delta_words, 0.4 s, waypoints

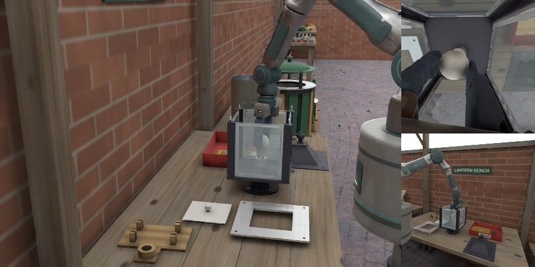R 232 503 1569, -1 100 1, 51 0 86, 54. Base. Camera 684, 0 29 96, 100 1 0

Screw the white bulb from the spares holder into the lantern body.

R right 2 up 1 near 2 cw 5 open 12 B500500500
